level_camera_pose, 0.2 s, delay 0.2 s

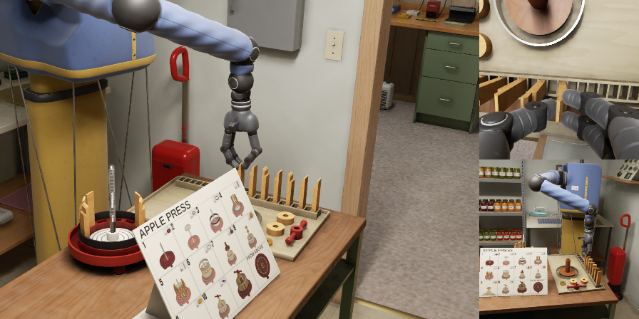R 44 816 1993, 6 100 -1, -91 6 42, 3, tips 0 -13 176, 15 13 178, -15 13 177. Camera 948, 2 37 93, 100 -5 0
R511704748506600499409506542003t500500500i500500500m500500500

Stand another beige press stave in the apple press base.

R509692747506600499411506545000t500510496i500491497m500492497
